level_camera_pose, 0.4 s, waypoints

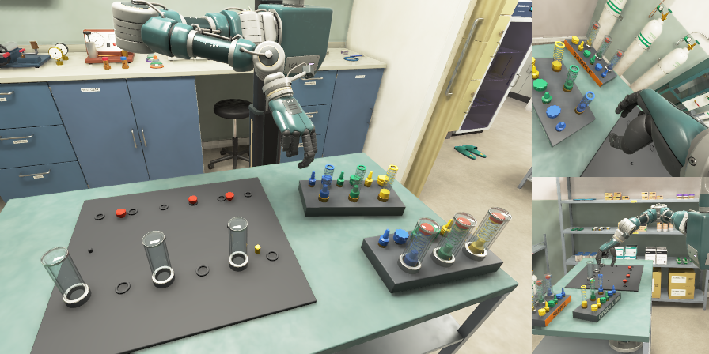R 87 335 573, 3 100 -4, 53 -5 -85, 40, tips 15 19 124, 24 74 126, 7 74 125, -10 40 66, -21 39 59. Base. Camera 501, 2 57 82, 100 -4 0
R522584393503600496553495415040t500500500i500500500m500500500r500500500l500500500 B500500500

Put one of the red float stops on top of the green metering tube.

R485604399503600497562495422041l501500499
